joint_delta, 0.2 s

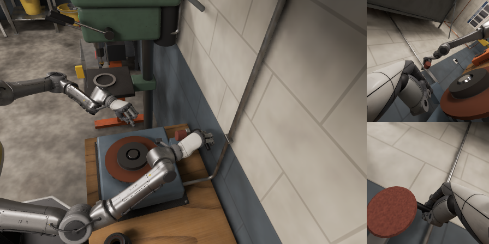R joints 67 33 -22 55 -151 19 -155, 969 -167 226, 81 23 -54, 55 0 83, 0, tips 17 42 134, 24 52 133, 6 54 133, -11 54 132. L joints 44 53 -47 113 28 -16 41, 697 76 118, 49 -57 -66, -43 50 -75, 0, tips 23 -48 87, 20 -48 133, 6 -47 80, -11 -43 71. Torso joints 719. Camera 612 -716 998, 27 63 -73, 95 -29 10

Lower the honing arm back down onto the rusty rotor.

R461522533622486585528500t503528487i498490495m500497498r500500500 L478510525519492510504500t500500501i500500500m500500500r500500501
